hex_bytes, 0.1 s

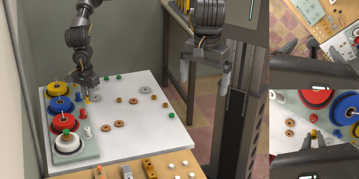R -225 939 1391, 1 100 0, -86 0 51, 21. L 173 573 903, 0 100 0, -80 0 60, 110. Base. Camera 1041, -1 54 84, 100 3 0

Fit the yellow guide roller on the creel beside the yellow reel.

73F8F07F781C8047B3E0D800800800800800800000800800800
